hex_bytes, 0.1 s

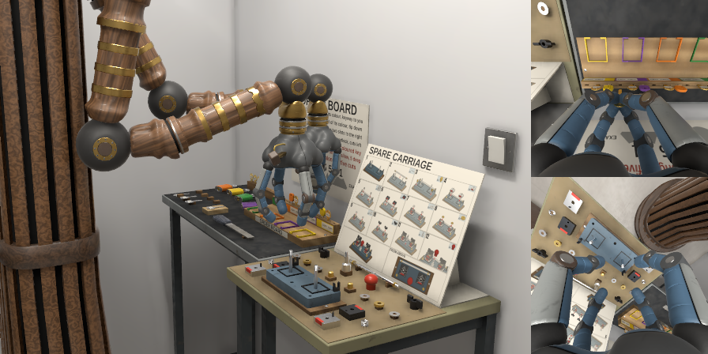R 59 414 1431, 0 100 0, -38 0 92, 78, tips 0 -49 179, 49 0 179, 0 48 179, -48 0 179. L 149 463 1862, 1 100 1, -95 1 30, 3, tips 0 11 178, 11 0 178, 0 -12 178, -11 -1 178. Base. Camera 598, 0 23 97, 100 0 0

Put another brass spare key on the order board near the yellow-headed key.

8008008008008008009948008008008008008008008008008008008007FF80482D8157EB800FFF800800800800800800800800800800800800800800800
